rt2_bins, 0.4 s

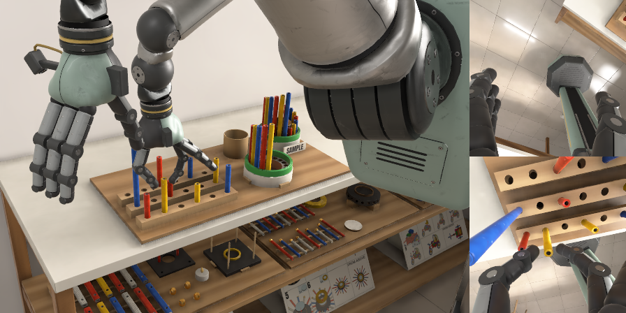R 518 -6 112, -4 -6 -100, -53 -85 7, 22, tips 0 -21 145, 23 102 129, 0 19 147, -23 102 129. L 389 292 323, 0 0 -100, 0 -100 0, 126, tips 0 76 145, 23 -74 147, 0 -74 147, -23 -74 147. Base. Camera -40 701 633, 43 -78 -46, -86 -51 5

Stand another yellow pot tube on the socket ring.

0 128 127 128 128 128 128 216 128 129 128 128 128 128 128 126 128 128 128 128 128 128 128 128 128 128 0 128 128 128 128 128 128 128 128 128 128 128 128 128 128 128
